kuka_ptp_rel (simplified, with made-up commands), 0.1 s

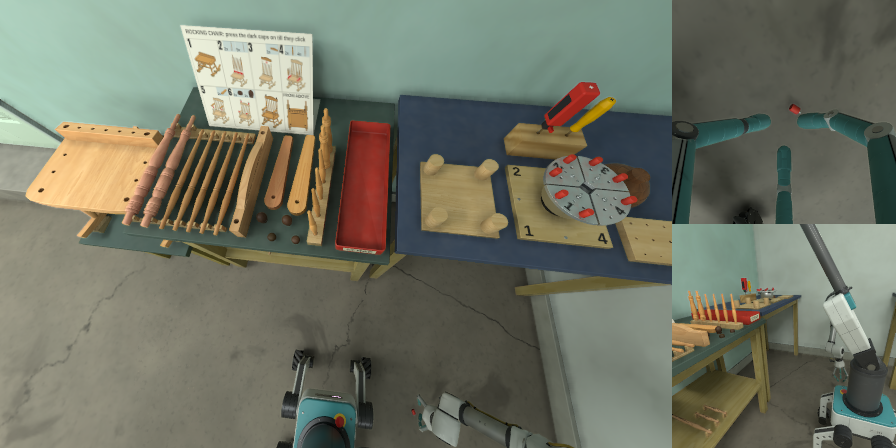R joints 39 80 -93 109 -156 36 39, 102 -433 208, -15 -7 -99, -84 -52 17, 32, tips 0 -22 200, 19 11 200, -19 11 200. Torso joints 33. Base. Camera 481 -3 1465, 36 4 -93, 11 -99 -1

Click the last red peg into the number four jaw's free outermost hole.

PTP_REL {A1 -1.25, A2 -3.32, A3 -0.14, A4 -4.95, A5 -0.77, A6 -1.48, A7 1.69}
GRIP(32.6)
